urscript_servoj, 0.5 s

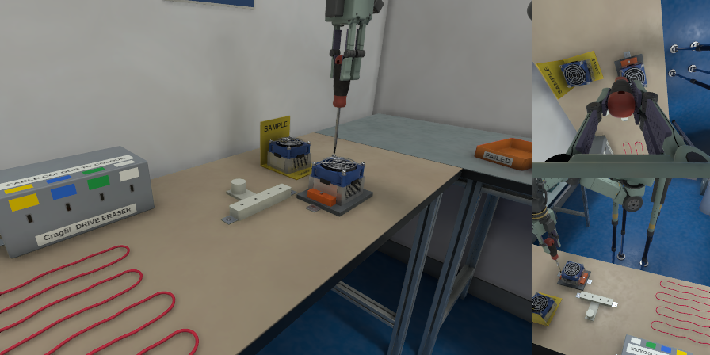R joints 58 121 -82 69 -62 107 117, 749 -172 1076, 0 0 -100, -98 18 0, 33. Torso joints 591. Base. Camera 314 400 1128, 71 -59 -40, -64 -77 1
servoj([1.0165, 2.1150, -1.4369, 1.2010, -1.0875, 1.8719, 2.0480])
rq_move(185)
set_torso([0.591])
set_base([0.000, 0.000, 0.0000])

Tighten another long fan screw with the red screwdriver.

servoj([0.9922, 2.0252, -1.3134, 1.1981, -1.2131, 1.9567, 0.8652])
rq_move(205)
set_base([0.000, 0.000, 0.0001])
